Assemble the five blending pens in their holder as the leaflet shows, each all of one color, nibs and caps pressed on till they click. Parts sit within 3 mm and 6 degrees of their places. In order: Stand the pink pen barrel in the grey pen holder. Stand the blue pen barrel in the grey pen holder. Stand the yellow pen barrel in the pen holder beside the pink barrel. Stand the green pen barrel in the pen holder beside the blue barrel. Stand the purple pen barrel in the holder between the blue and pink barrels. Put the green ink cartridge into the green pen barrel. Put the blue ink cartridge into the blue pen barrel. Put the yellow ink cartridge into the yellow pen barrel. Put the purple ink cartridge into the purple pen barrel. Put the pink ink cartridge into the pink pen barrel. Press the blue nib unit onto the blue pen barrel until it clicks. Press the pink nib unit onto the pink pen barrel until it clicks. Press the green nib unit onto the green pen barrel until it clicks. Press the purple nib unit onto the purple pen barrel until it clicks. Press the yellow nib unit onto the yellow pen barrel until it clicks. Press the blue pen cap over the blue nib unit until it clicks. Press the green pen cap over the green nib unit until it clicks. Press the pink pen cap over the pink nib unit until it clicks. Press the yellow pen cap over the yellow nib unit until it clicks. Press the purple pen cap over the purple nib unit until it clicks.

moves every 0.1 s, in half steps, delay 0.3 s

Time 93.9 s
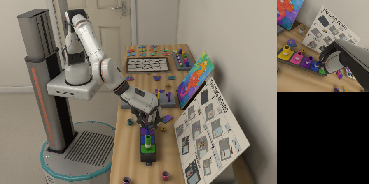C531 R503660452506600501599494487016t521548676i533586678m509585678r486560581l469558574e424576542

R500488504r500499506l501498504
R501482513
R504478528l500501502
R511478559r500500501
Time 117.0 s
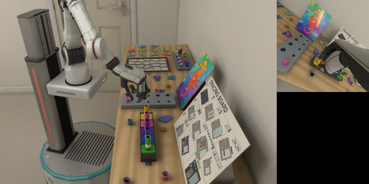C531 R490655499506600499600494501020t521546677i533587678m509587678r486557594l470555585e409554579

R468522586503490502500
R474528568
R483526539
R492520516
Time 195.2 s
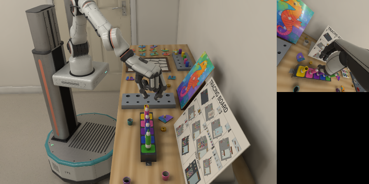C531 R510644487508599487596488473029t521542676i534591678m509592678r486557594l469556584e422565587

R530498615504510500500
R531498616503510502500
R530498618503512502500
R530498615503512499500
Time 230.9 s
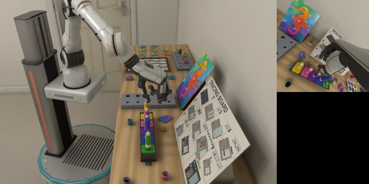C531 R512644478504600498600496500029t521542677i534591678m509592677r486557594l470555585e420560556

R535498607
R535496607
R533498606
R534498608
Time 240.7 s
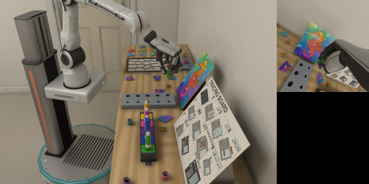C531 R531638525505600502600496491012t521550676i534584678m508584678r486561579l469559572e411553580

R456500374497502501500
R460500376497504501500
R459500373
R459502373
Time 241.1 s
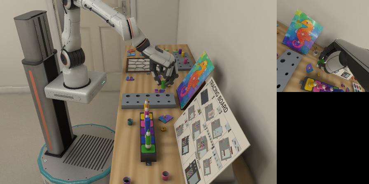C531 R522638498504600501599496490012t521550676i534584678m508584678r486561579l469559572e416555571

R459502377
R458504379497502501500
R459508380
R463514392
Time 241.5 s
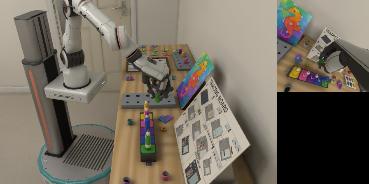C531 R513638470504600501599496488012t522550677i534584678m508584678r486561579l469559572e421561556

R471518414
R479516442
R487516468
R496510488
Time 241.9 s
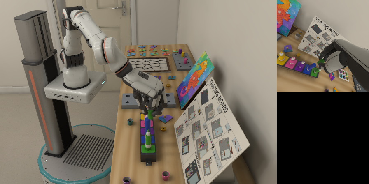C531 R505641445504600501599496488012t522550677i534584678m508584678r486561579l469559572e424572538

R499506497
hold
R499498502
Rt501514495
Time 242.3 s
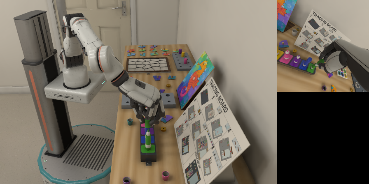C531 R503644438504600501599496488012t522550677i534584678m508584678r486561579l469559572e424578531

R498498503
hold
hold
hold
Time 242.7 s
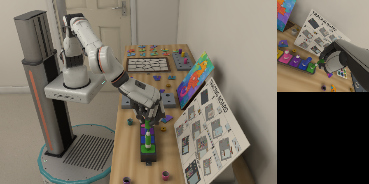C531 R503644438504600500599496488012t522551676i534584678m508584678r486561579l469559572e424578531

hold
hold
R499498506
R500498507
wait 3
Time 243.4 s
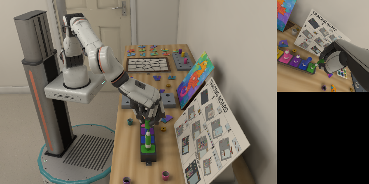C531 R503644438504600500599496488012t521550676i534584678m508584678r486561579l469559572e424577531

R500508500t502519494i498490497m500492497r499500501l500500501
R502518501498500499500t504532487i497483494m500485493r500500502l501499502
R502526501t505542480i496478491m499480490r500500501l501500501
R501524503t506542480i495478491
R499526502i495477491m498479490r499501499
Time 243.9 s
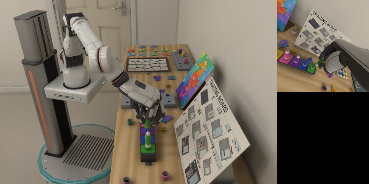C531 R503644438504600500599496488012t521551676i534584678m508584678r486561579l469559572e424577531

R498522503l500500499
R498520503
R498518503
R496518502
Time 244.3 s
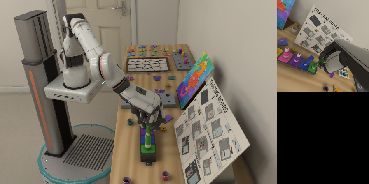C531 R504650438504600500599496488010t521553675i534584678m508584678r486561581l469559573e425578531

R496524502
R496530502t506539482i493476490m501480490r500500499
R496536502i494478491
R496536502501500503500
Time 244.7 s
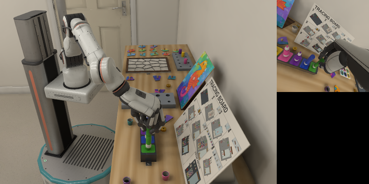C531 R504654438505600499599495488008t521554675i536583678m507583677r485561580l469559572e425578531

hold
hold
R499518502t503531487i495483494m499484493
R501502503t501511497i498494498m500494498
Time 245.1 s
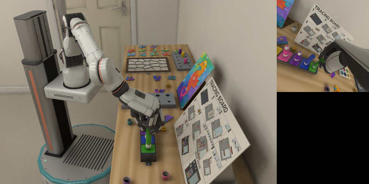C531 R503654438506600498599494487009t522554675i536584678m508583677r485561580l469559572e424578531

R501500503t500499500i500501500m500501500
R501502503t500499500i500501500
Rt500499500i500502500m500502500
Rt500499500i500502500m500502500
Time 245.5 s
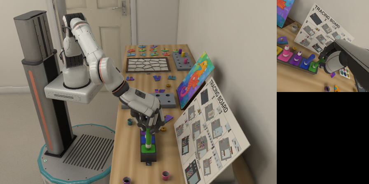C531 R503654438505600499599495487009t522553675i536584678m508584678r485561579l469559572e425578531

Rt500494500i500505500m500506500r500499502l500499502
R498498503t500491500i499506499m501508500r500500505
R498484503t500492501i498504500m501506500r500498505l501497507
R499468502m501501500r500497509l501499504
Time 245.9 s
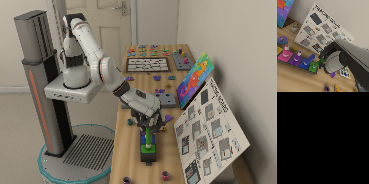C531 R504654438504600499599496487014t522551676i536586678m508586678r485561579l469559572e425578531

R499462502l501498508
R500468504i499499500r500501505l501499506
R498480503r500500503l501499505
R499492502r500500503
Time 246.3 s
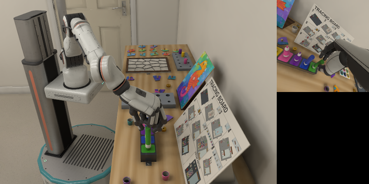C531 R504652438504600499599496487030t521541676i535592678m509593678r486559586l469556578e425578531

Rr500499502
hold
R500496504
R502488515
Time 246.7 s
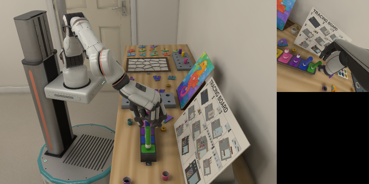C531 R504647438504600499599496487029t521541677i534591678m509592678r486558592l469555584e425577532

R507478530
R518474558
R527476585
R532480603
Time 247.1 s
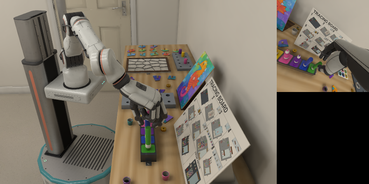C531 R504646440504600499599496487029t521541677i534591678m509592678r486558593l469555584e424577532

R535486607500498500500
R533492606
R534494608500496500500
R534494608
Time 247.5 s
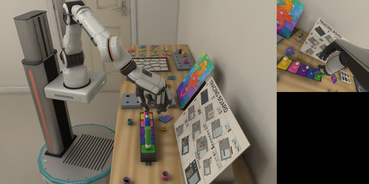C531 R510642455504600499599496487029t521541677i534591678m509592678r486558593l469555584e423567545

R533496606503496499500
R535496607503496499500
R535496607503496499500
R534498608502494501500
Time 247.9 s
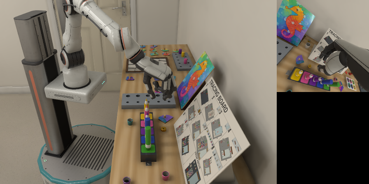C531 R518641481504600498599496489029t521541677i534591678m509592678r486558593l469555584e420559559

R533498606502494501500
R535498607
R533498606501496498500
R534498608501494498500
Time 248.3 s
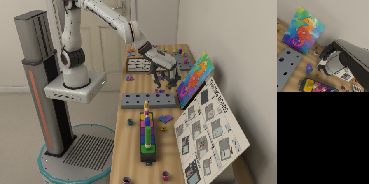C531 R526641504504600499600496493029t521541677i534591678m509592678r486558593l469555584e417555570

R534498608503494499500
R533498606503494499500
R533498606501494498500
R533496606501494498500
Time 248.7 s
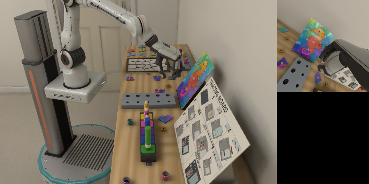C531 R534641527504600499600496496029t521541677i534591678m509592678r486558593l469555584e414553578

R533498606503494499500
R533500606
R533498606503496499500
R535498607501494498500
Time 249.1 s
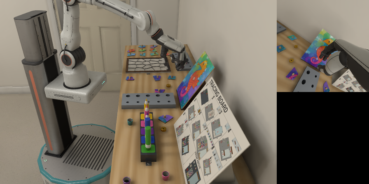C531 R541641550504600499600496500029t521541677i534591678m509592678r486558593l469555584e413553582

R533498606501494498500
R533498606503494499500
R534496604
R533498606503496499500
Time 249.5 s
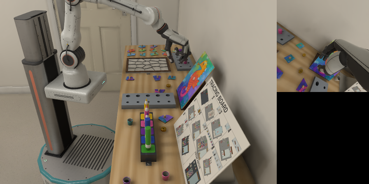C531 R549641573503600499600497504029t521541677i534591678m509592678r486558593l469555584e415553585

R533498606502494497500
R533498606
R531500605501496498500
R531502605503496499500
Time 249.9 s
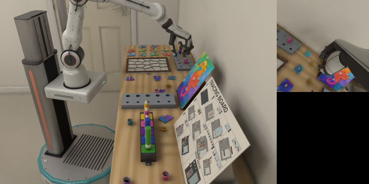C531 R557641596503600500600497507029t521541677i534591678m509592678r486558593l469555584e421554588

R533506606503496499500
R532512600501496498500
R532520600501496498500
R531530597
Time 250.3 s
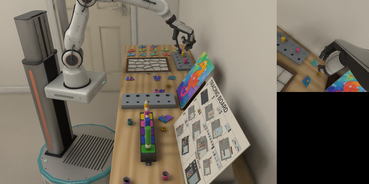C531 R564642616503600500599497510029t521541677i534591678m509592678r486558593l469555584e429557593

R529542593504498498500
R525558581
R520572569502498497500
R514582549
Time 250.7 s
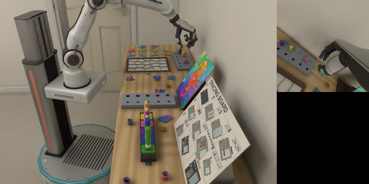C531 R572648641503600500599497512029t521541677i534591678m509592678r486558593l469555584e440562601

R509576527
R504556509
R499532502
R498514496
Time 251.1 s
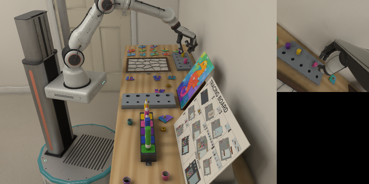C531 R577664655503600501599497513029t521541677i534591678m509592678r486558593l469555584e449570608

R498506496
R498502496
hold
hold
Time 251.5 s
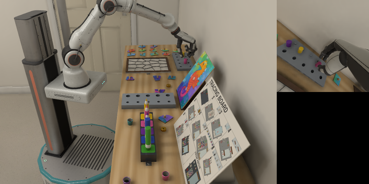C531 R577670656504600501599496513029t521541677i534591678m509592678r486558593l469555584e452572610

hold
R498498499
hold
R498498496
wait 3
R496510495
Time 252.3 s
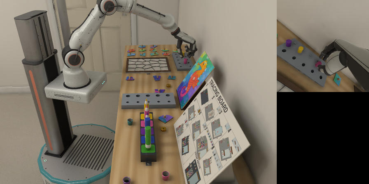C531 R577671655504600501599496513029t521541677i534591678m509592678r486558593l469555584e452572610

R494522494
R495528497
R498522499
R498516499
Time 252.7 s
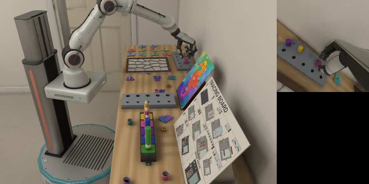C531 R577673655504600501599496513029t521541677i534591678m509592678r486558593l469555584e452572609

R497510498
R497504498500500500500
hold
R498498499
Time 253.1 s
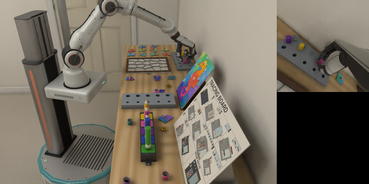C531 R577677655504600501599496513029t521541677i534591678m509592678r486558593l469555584e453573610

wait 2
Rt500505500i500494500m500496500
hold
R499498502t500505500i500494500m500496500
Rt500504500i500494500m500496500
Rt500504500i500494500m500496500
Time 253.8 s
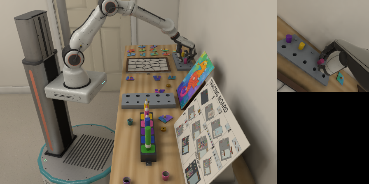C531 R577678655504600501599496513027t521542677i534590678m509591678r486558593l469555584e453574610

Rt500499500i500499499m500495500
Rm500495500
Rm500499500
Rt501509498i499495499
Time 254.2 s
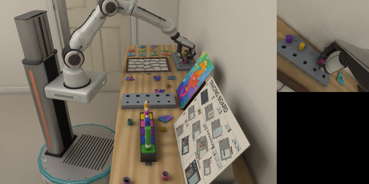C531 R577678655504600501599496513016t521547677i534583679m509585678r486558593l469555584e454574610

Rt501513497i499493499m499499498r500500496l501501496
R497490498t500510498
R497476498t501510497m500496498r500500496
R498450496t501511497i499492498r500500496l501501497
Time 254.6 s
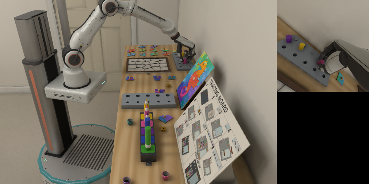C531 R577678655504600501599496513016t521546677i534583678m509583678r486558593l469555584e454574610

R496426491t502511497m500496499r500501496l501501497
R491406480t502512497i498492497m499495498r500501496l501501497
R485400467r500501496l500501497
R478404453t502514496i498491497m500495498r500501496l500501497
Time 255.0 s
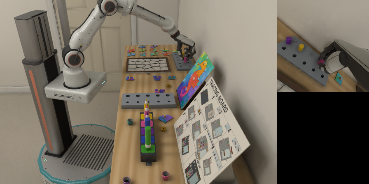C531 R577673655504600501599496513013t521548676i534582679m509583677r486558588l470556580e452572610

R472414435499502502500t502515496i498491497m500495498r500501496l500501497
R468428423r499501497l500501497
R464444411r499501497
R461458405501502503500r499502498
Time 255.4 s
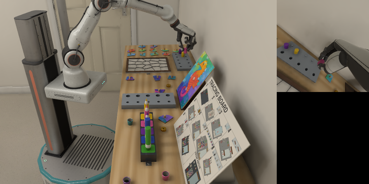C531 R574654648504600501599495513013t521548677i534582678m508583677r486559583l470558575e444566605

R458470401
R456480397499504502500
R456488397
R456492397499502502500
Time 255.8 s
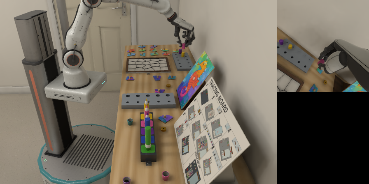C531 R567641631504600502599496512012t520548677i534582678m509583677r485560580l469559572e433559597

R458496398499502502500
R456500397499504502500
R455502394
R457500395499502502500
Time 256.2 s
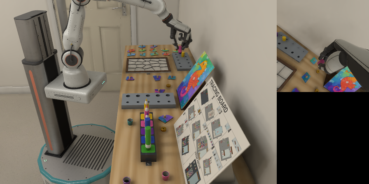C531 R558638609504600502599495510012t520548677i534582678m509583677r485561579l469559572e421554591

R458498398499502502500
R456500397497504501500
R456500397t503515495i498490496
R456500397499504502500
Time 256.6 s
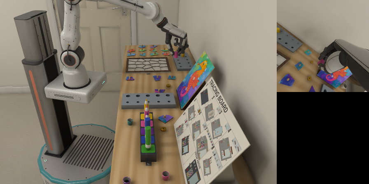C531 R549638587504600502600495508012t520548677i534582678m509583677r485561579l469559572e413552587

R457500395
R458500398499502502500
R458498398498504503500
R456500397
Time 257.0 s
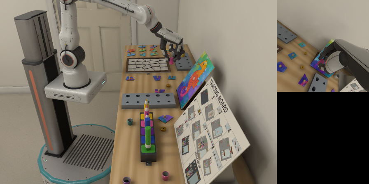C531 R539638565505600502600495506012t521549676i534581678m509583677r485561579l469559572e407552586

R456500397
R456500397497502501500
R458500398497504501500
R458500398499504502500
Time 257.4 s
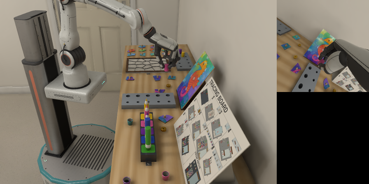C531 R530638543504600502600496504012t521549676i534581678m509583677r485561579l469559572e406552584

R458502398
R456502397499502502500
R457504400
R458506401
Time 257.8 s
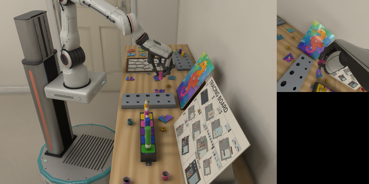C531 R521638521505600502600495502012t521549676i534581678m509583677r485561579l469559572e409552580

R458508401499502502500
R459512406t503514496i497489496
R465516417
R474520439
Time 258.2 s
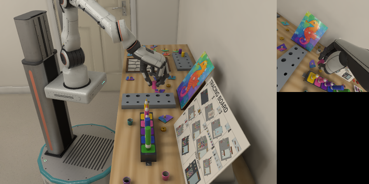C531 R512639499505600502600495501012t521549676i534581678m509583677r485561579l469559572e413554571

R483518466
R491514487
R496506495
R498502499497500501500
